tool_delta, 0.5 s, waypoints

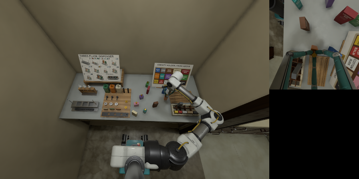R 329 947 474, 0 100 -5, 37 5 93, 12, tips 0 -12 199, 10 6 200, -11 7 199. Base. Camera 1100, 0 87 50, 100 0 0

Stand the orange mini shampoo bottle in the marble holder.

R379441512502498490502t500519493i474485487m525486488 B500501500
